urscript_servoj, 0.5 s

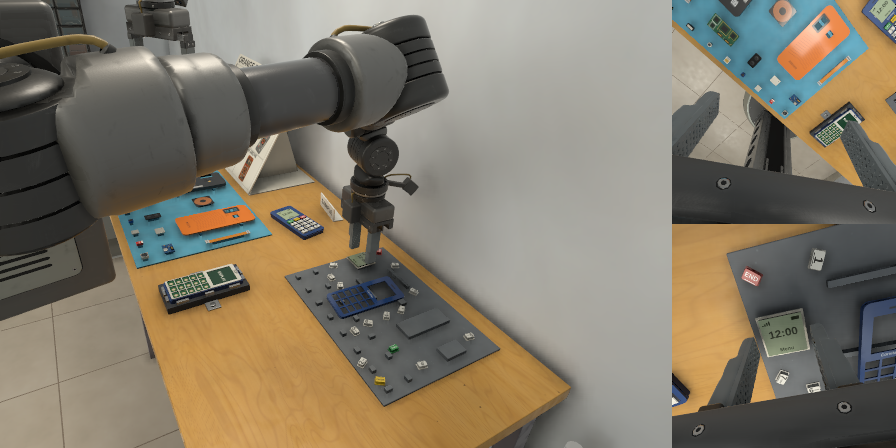R joints 95 2 -123 70 -60 16 -10, 594 -88 888, -1 0 -100, -17 -98 0, 47. L joints 142 40 -117 134 -70 35 -157, 382 264 1172, 0 0 -100, 39 -92 0, 110. Torso joints 773. Base. Camera 48 -606 1384, 58 64 -51, 76 -65 5
servoj([1.6572, 0.0415, -2.1520, 1.2170, -1.0494, 0.2776, -0.1743]) # right
rq_move(146) # right
servoj([2.4859, 0.6985, -2.0341, 2.3343, -1.2173, 0.6026, -2.7358]) # left
rq_move(0) # left
set_torso([0.773])
set_base([0.000, 0.000, 0.0000])

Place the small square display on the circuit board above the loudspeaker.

servoj([1.6375, 0.0447, -2.1522, 1.2098, -1.0357, 0.2652, -0.1714]) # right
set_base([0.000, 0.000, 0.0001])
